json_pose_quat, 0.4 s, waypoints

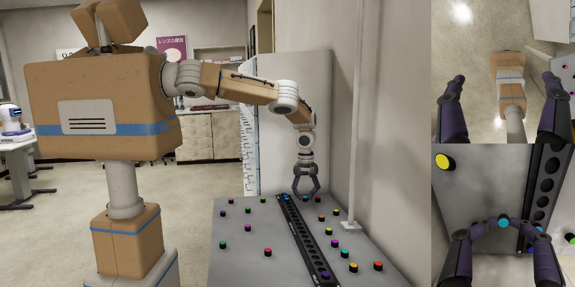R 307 -611 40, 1 0 -100, -26 97 0, 16, tips 0 -16 145, 0 16 146. L 408 48 330, 0 0 -100, 0 -100 0, 126, tips 0 75 146, 0 -74 147. Base. Camera -815 -608 523, 93 29 -22, 29 -96 -6
{"right": {"position": [0.307, -0.611, 0.040], "rotation": [0.006, -0.131, 0.991, 0.000], "gripper": 0.016, "thumb": [0.000, -0.016, 0.145], "index": [0.000, 0.016, 0.146]}, "left": {"position": [0.408, 0.048, 0.330], "rotation": [0.001, -1.000, 0.000, 0.001], "gripper": 0.126, "thumb": [0.000, 0.075, 0.146], "index": [0.000, -0.074, 0.147]}, "base": [0.000, 0.000, 0.000]}

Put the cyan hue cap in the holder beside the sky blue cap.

{"right": {"position": [0.285, -0.554, 0.056], "rotation": [0.061, -0.130, 0.990, 0.010], "gripper": 0.001, "thumb": [0.000, -0.006, 0.142], "index": [0.000, 0.001, 0.140]}, "left": {"position": [0.407, 0.048, 0.330]}}
